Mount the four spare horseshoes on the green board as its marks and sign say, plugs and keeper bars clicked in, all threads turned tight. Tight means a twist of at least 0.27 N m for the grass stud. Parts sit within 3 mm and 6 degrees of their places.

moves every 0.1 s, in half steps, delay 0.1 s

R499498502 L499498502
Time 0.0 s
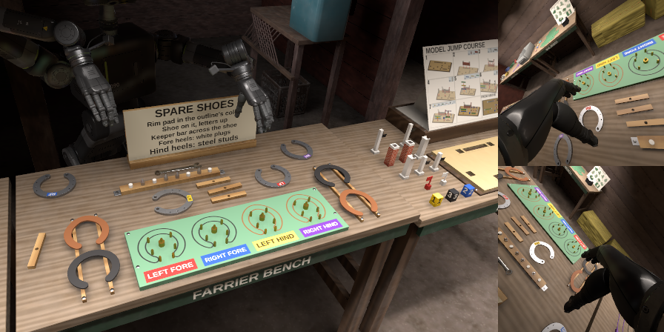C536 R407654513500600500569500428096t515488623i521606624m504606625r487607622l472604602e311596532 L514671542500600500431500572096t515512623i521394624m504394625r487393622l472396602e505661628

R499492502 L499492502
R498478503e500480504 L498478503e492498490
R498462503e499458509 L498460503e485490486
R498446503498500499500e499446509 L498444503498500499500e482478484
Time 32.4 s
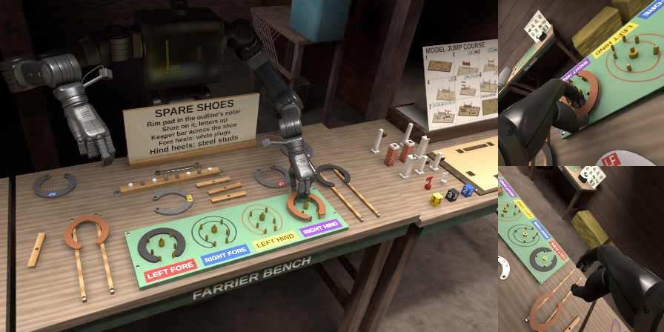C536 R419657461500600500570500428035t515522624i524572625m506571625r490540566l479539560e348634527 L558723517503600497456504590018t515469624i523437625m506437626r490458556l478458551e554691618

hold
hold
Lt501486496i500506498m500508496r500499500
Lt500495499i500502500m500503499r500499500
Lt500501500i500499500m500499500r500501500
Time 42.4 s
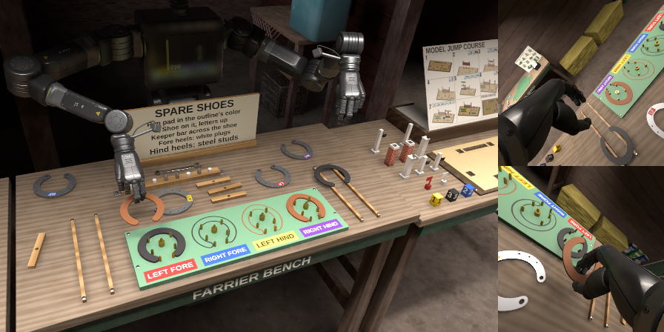C536 R436707486500600500541500409018t515529624i524560625m507563625r490543556l478542551e351636524 L584656534500600500493500600034t515478625i523429625m507428626r490460566l479461560e575659616

R639496528
R638498526e632518455
R638498526499500498500e635512466
R637496528e635510478
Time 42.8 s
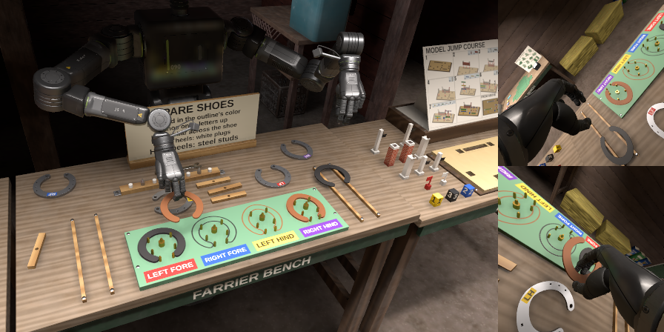C536 R464708491500600500541500409018t515529624i524560625m507562625r490543556l478542551e376640512 L584656534500600500493500600034t515478625i523429625m507428626r490460566l479461560e575659616

R637496528e640510489
R635498527e637512501
R635502527e638516514
R629506526e634516525
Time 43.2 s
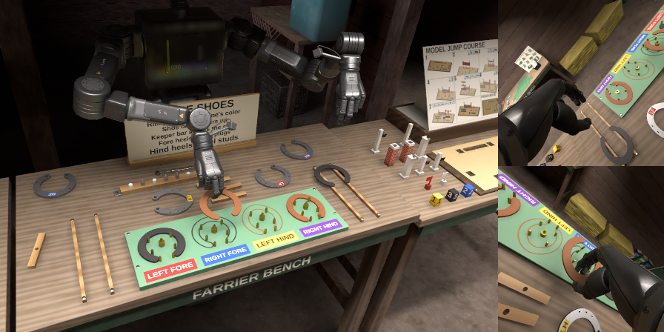C536 R492708496500600500541499409018t515529624i524560625m507562625r490543556l478542551e404642510 L584656534500600500493500600034t515478625i523429625m507428626r490460566l479461560e575659616

R616516523
R594526518
R561534512
R533536508
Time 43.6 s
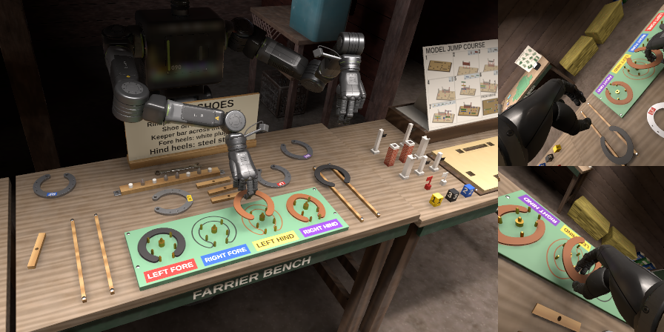C536 R516711500500600500541500409018t515529624i524560625m507562625r490543556l478542551e428646516 L585656534500600500493500600034t515478625i523429625m507428626r490460566l479461560e575659616

R510522502
hold
R496498499
hold
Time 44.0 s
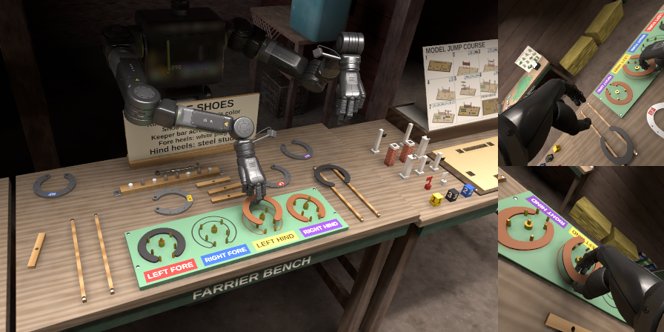C536 R521716501500600499541499409018t515529624i524560625m507562625r490543556l478542551e433649518 L584656534500600500493500600034t515478625i523429625m507428626r490460566l479461560e575659615

hold
hold
hold
R494498501
hold
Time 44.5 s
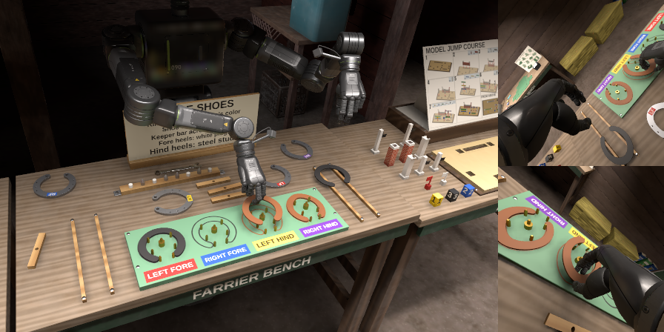C536 R521716501501600499541499409018t515529624i524560625m507562625r490543556l478542551e433649518 L584656534500600500493500600034t515478625i523429625m507428626r490460566l479461560e575659616

hold
hold
R499508496500496500500
R501518494498492500500
R501528496498492500500
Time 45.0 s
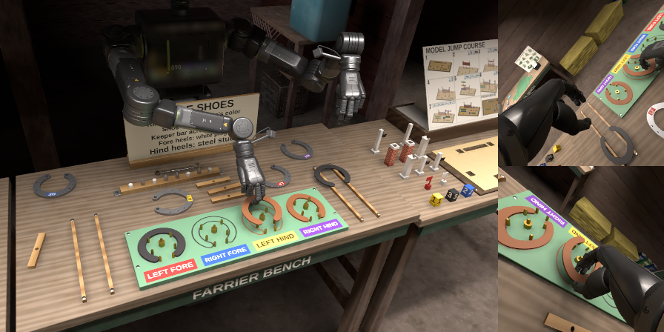C536 R521717501501600499542499409018t515529624i524560625m507562625r490543556l478542551e432650518 L584656534500600500493500600034t515478625i523429625m507428626r490460566l479461560e575659616

R500530500e506512508
R498524501
R498516501
hold
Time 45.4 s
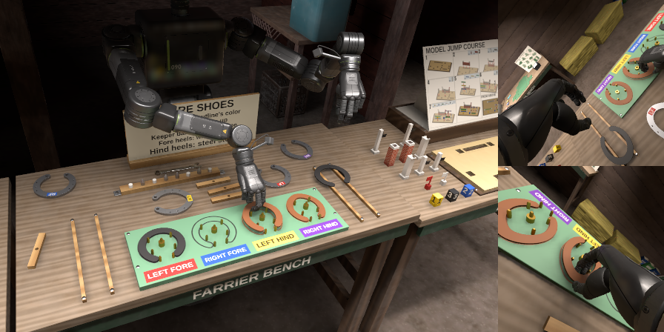C536 R521723500500600499545499411018t515529624i524560625m507562625r490543556l478542551e433652519 L584656534500600500493500600034t515478625i523429625m507428626r490460566l479461560e575659616

hold
hold
Rt502515496i499492498m499494498
Rt501505499i500497499m500498499
Rt500499500i500501500m500501500
